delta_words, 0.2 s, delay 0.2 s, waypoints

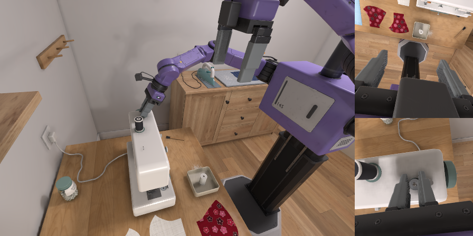R -117 413 576, -47 86 -18, -35 0 94, 19. L 127 114 350, 0 100 0, -30 0 95, 94. Camera 711, 5 60 80, 100 -7 0

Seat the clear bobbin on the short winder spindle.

R down 2 tipaway 0 open 5 L down 1
